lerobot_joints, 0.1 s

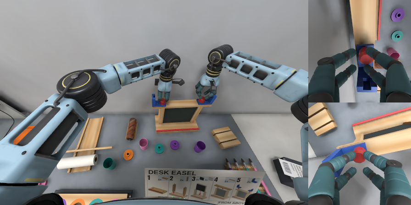R joints 98 46 -97 81 -87 92 135, 551 -276 289, 0 -5 -100, 19 98 -5, 12, tips 19 -14 131, 19 14 131, -19 14 131, -19 -14 131. L joints 94 -4 -92 56 -91 90 -122, 541 -47 281, 8 5 -100, -100 3 -8, 16, tips 22 18 132, 19 -14 131, -19 -14 131, -19 16 132. Torso joints 752. Base. Head 0 48. Camera 135 -1 690, 67 0 -75, 0 -100 0
{"right_j1.pos": 98.3, "right_j2.pos": 45.8, "right_j3.pos": -96.6, "right_j4.pos": 80.6, "right_j5.pos": -86.8, "right_j6.pos": 91.7, "right_j7.pos": 135.4, "right_grip.pos": 11, "right_thumb_x.pos": 18.7, "right_thumb_y.pos": -14.4, "right_thumb_z.pos": 131.3, "right_index_x.pos": 18.6, "right_index_y.pos": 14.2, "right_index_z.pos": 131.0, "right_middle_x.pos": -18.6, "right_middle_y.pos": 14.2, "right_middle_z.pos": 130.9, "right_ring_x.pos": -18.6, "right_ring_y.pos": -14.2, "right_ring_z.pos": 131.1, "left_j1.pos": 94.1, "left_j2.pos": -3.7, "left_j3.pos": -92.1, "left_j4.pos": 56.0, "left_j5.pos": -90.8, "left_j6.pos": 90.4, "left_j7.pos": -122.0, "left_grip.pos": 15, "left_thumb_x.pos": 21.9, "left_thumb_y.pos": 18.5, "left_thumb_z.pos": 131.5, "left_index_x.pos": 18.6, "left_index_y.pos": -14.2, "left_index_z.pos": 131.4, "left_middle_x.pos": -18.6, "left_middle_y.pos": -14.1, "left_middle_z.pos": 131.2, "left_ring_x.pos": -18.6, "left_ring_y.pos": 16.4, "left_ring_z.pos": 131.6, "t1.pos": 751.9, "forward.pos": 0.0, "left.pos": 0.0, "turn_left.pos": 0.0, "pan.pos": 0.1, "tilt.pos": 48.0}

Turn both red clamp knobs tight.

{"right_j1.pos": 97.7, "right_j2.pos": 45.8, "right_j3.pos": -96.0, "right_j4.pos": 80.4, "right_j5.pos": -87.0, "right_j6.pos": 92.0, "right_j7.pos": 109.2, "right_grip.pos": 11, "right_thumb_x.pos": 18.1, "right_thumb_y.pos": -15.0, "right_thumb_z.pos": 131.4, "right_index_x.pos": 18.6, "right_index_y.pos": 14.8, "right_index_z.pos": 131.2, "right_middle_x.pos": -18.6, "right_middle_y.pos": 14.8, "right_middle_z.pos": 131.1, "right_ring_x.pos": -18.6, "right_ring_y.pos": -14.9, "right_ring_z.pos": 130.6, "left_j1.pos": 94.2, "left_j2.pos": -4.0, "left_j3.pos": -92.0, "left_j4.pos": 55.7, "left_j5.pos": -90.8, "left_j6.pos": 90.6, "left_j7.pos": -84.8, "left_grip.pos": 13, "left_thumb_x.pos": 16.9, "left_thumb_y.pos": 17.5, "left_thumb_z.pos": 130.5, "left_index_x.pos": 18.6, "left_index_y.pos": -12.2, "left_index_z.pos": 130.4, "left_middle_x.pos": -18.6, "left_middle_y.pos": -12.1, "left_middle_z.pos": 130.2, "left_ring_x.pos": -18.6, "left_ring_y.pos": 13.4, "left_ring_z.pos": 129.6, "t1.pos": 752.1, "forward.pos": 0.0, "left.pos": 0.0, "turn_left.pos": 0.0, "pan.pos": 0.2, "tilt.pos": 48.0}
